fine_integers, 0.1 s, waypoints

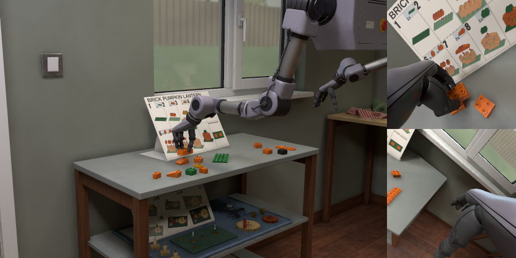R 364 -429 198, 0 0 -100, 100 0 0, 96, tips 15 -12 123, 26 105 124, 5 106 125, -16 106 122, -40 102 103. L 540 327 62, 0 0 -100, -99 -15 0, 26, tips 15 -26 124, 22 -67 125, 5 -67 125, -12 -43 56, -28 -40 51. Base. Camera -848 1448 477, 75 -63 -18, -64 -77 0
36412,-42898,19790,22208,22212,-13,9600,1502,-1203,12307,2592,10541,12444,500,10632,12533,-1610,10616,12175,-3972,10201,10319,53973,32738,6196,23775,-20526,-19,2583,1520,-2585,12399,2221,-6652,12540,500,-6684,12516,-1182,-4333,5567,-2770,-3997,5110,0,0,0

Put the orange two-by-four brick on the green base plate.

36363,-42862,19724,22213,22217,1,9600,1499,-1201,12307,2592,10539,12445,500,10631,12533,-1610,10615,12175,-3972,10200,10320,53932,32853,6306,23786,-20533,-25,1116,1768,-5155,11510,2120,-5243,12130,500,-5467,12013,-1160,-4274,5589,-2719,-3883,5232,-1028,-7612,-8
